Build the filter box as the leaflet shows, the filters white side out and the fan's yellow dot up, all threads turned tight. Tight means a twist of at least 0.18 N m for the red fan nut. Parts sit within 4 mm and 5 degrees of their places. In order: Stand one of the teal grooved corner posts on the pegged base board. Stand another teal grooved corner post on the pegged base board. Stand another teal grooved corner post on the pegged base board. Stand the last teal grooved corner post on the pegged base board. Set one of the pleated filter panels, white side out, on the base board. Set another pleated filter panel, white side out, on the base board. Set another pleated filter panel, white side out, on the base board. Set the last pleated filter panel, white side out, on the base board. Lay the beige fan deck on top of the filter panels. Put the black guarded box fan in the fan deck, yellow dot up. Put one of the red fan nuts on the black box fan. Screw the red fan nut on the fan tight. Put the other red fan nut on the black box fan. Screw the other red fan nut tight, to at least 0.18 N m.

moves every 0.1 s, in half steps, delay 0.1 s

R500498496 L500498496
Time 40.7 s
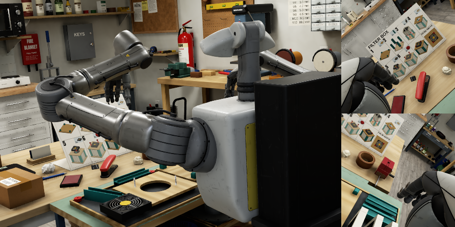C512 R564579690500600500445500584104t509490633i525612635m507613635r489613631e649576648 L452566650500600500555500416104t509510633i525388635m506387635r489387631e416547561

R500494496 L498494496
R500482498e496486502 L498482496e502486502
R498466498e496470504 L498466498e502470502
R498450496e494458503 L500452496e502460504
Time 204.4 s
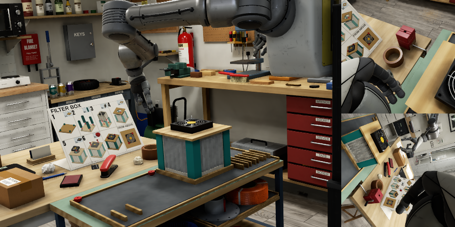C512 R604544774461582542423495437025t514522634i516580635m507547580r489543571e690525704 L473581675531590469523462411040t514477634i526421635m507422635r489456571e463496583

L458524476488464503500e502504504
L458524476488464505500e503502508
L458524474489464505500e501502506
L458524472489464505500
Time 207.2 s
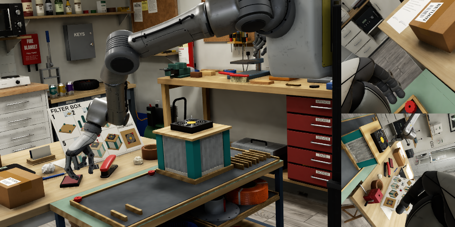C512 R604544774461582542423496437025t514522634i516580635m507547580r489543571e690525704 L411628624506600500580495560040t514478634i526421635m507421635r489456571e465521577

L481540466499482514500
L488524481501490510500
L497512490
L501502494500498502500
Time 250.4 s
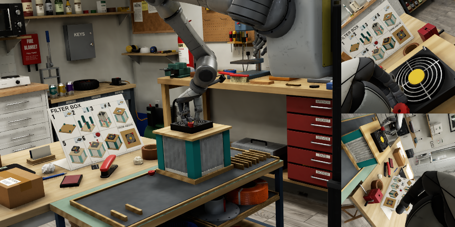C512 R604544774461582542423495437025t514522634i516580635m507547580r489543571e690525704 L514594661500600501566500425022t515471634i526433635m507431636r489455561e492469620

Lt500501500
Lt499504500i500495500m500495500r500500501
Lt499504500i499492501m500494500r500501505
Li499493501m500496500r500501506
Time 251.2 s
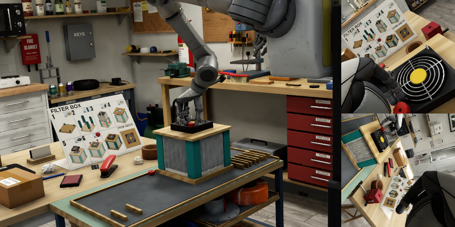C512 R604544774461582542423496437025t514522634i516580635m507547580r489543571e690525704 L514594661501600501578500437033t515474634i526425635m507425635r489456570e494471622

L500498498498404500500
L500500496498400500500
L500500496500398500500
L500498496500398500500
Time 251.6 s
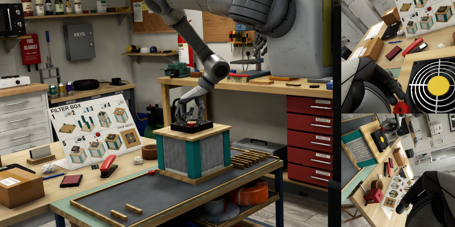C512 R604544775461582542423495437025t514522634i516580635m507547580r489543571e690525704 L514594661500600501600500502033t515474634i526425635m507425635r489456571e496480626

L500498498500398500500e507550511
L500500498498400500500
L500500498500400498500
L498500498500400498500t500497500i500503500m500503500
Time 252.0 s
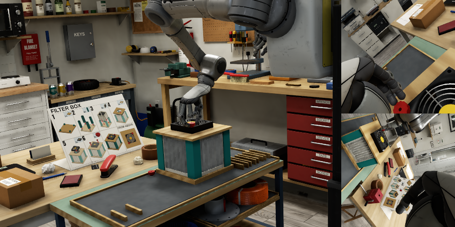C512 R604544774461582542423495437025t514522634i516580635m507547580r489543571e690525704 L515594661500600500573500568033t515474634i526425635m507425635r489456571e495489626

L496498496500398500500t501496500i500505500m500505500
L498498496500420500500t501496500
L498500496500460500500t501496500i500505500m500505500
Lt501496500i500505500m500505500
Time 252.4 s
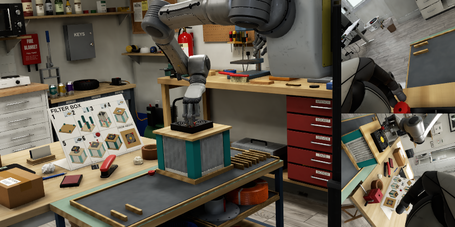C512 R604544774461582542423496437025t514522634i516580635m507547580r489543571e690525704 L514594661500600500527500596024t515470634i526430635m507430635r489456571e492497623

Lt500501500i500505500m499500500
Lt500497499i500502499m500502499
L500498498502524498500t501487496i499506498m500506497r500500498
L500498498502566500500t502478493i498509497m500510496r500500497
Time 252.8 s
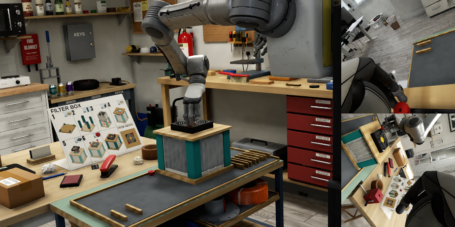C512 R604544774461582542423495437025t514522634i516580635m507547580r489543571e690525704 L514594661500600500532500595021t515469634i526432635m507431635r489456571e492496623

L500498498502600500500t502482495i498508498m499508497r500500497
L502498496500612502500t502480494i498510497m499509497r500500497
L500496496500604502500t502478493i498512496m500511496r500500497
L500498496500588502500t502475491i498513495m500512495r500500497e513456507
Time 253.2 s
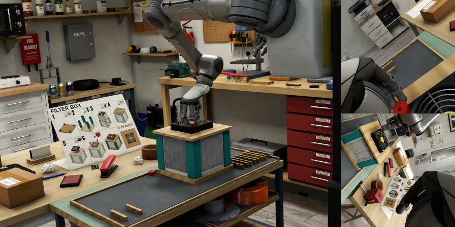C512 R604544774461582542423495437025t514522634i516580635m507547580r489543571e690525704 L514594661500600501587500550019t516467634i525432635m506432635r489456566e496487626

L498498496500574500500t502473490i498515495m500513494r500499497
L498496496500570500500t502473490i498514495r500499497
L500496496500568500500t502473490r500499497
L500498496500570500500t502473490
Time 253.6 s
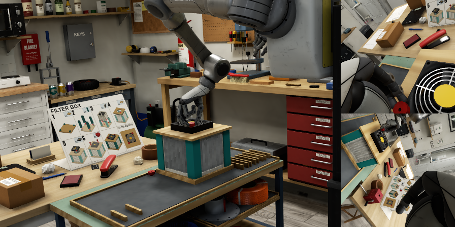C512 R604544774461582542423495437025t514522634i516580635m507547580r489543571e690525704 L514594661500600500600500500019t516467634i526433635m507432635r489455562e496479626

L500496496502568500500t502473490r500499498
L500496496502568500500t502473490
L500498496502568502500t502473490r500499499
L500498496500570502500t502473490m499512495e495470489
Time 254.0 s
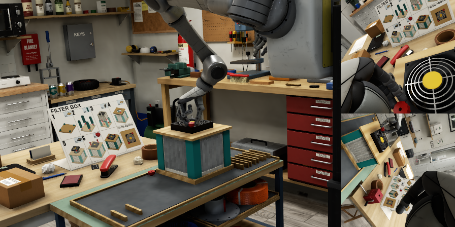C512 R604544774461582542423495437025t514522634i516580635m507547580r489543571e690525704 L514594661500600501588500453018t516467634i526432635m507433634r489454560e495473623

L500496496500554500500t502473490
L500496496500528500500t502473490i498515495
L500498496t502473490
Lt502474490
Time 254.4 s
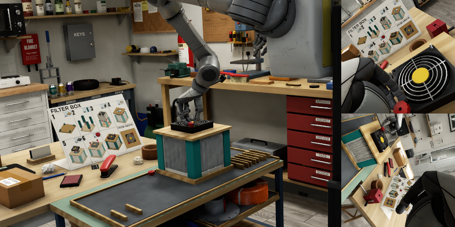C512 R604544774461582542423495437025t514522634i516580635m507547580r489543571e690525704 L514594660500600500574500432018t516466634i526432635m506433634r489454560e494470622

Lt502474490
Lt502474490
Lt501474490
Lt501474490
L498496496t501474490
Lt501474490
Lt501474490
Lt501474490
Lt501480493i498512496m500509496
Lt500493498i499504499m500503499
Lt500501500i500499500m500499500
hold
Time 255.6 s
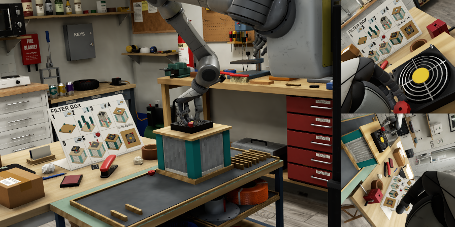C512 R604544774461582542423495437025t514522634i516580635m507547580r489543571e690525704 L514594660500600501574500433019t516467634i526431636m505432635r489454560e494470622

Lm500499500
Lt500500499i500499500m500499500
Lt500502500i500497500m500497500
Lt499506500i500494500m500494500r500501503
Lm501495500r500502506
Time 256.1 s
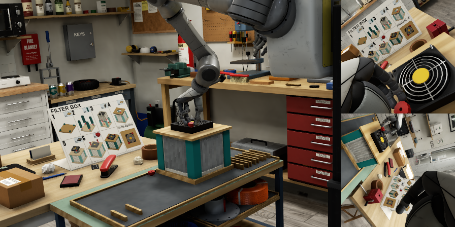C512 R604544774461582542423495437025t514522634i516580635m507547580r489543571e690525704 L514594660500600501574500432028t515471634i526427636m505428635r489454561e493470622

Li500498500r500503507
Lr500501506
L500490496t500500501r500500505
L500478496m500499501r500500503
